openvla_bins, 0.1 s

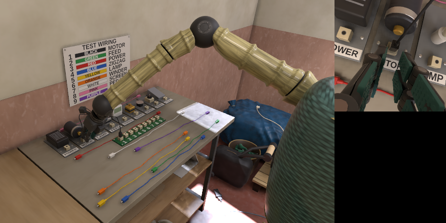R -360 106 1198, -47 56 68, 61 -36 71, 21. Base. Camera 773, 7 -87 -50

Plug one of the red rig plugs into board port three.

135 117 117 130 127 117 57 128 128 128
